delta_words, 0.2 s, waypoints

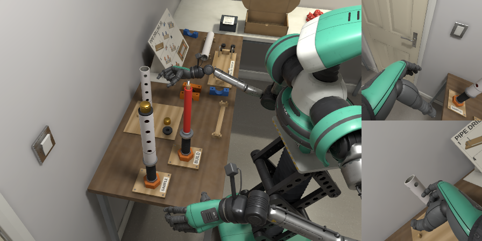R -68 902 1183, -75 29 -60, -62 0 78, 42, tips 15 7 125, 15 86 125, 7 43 74, -10 40 66, -22 39 60. L 26 771 451, -33 70 64, 88 -2 47, 96, tips 15 12 123, 21 -106 124, 4 -106 125, -13 -107 122, -28 -104 102. Base. Camera 1114, 1 70 71, 100 -1 0

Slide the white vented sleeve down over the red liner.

R left 21 down 30 away 44 tipnear 1 cw 10 tipleft 1t500500500i500500500m500500500r500500500l500500500 L right 0 B500500500
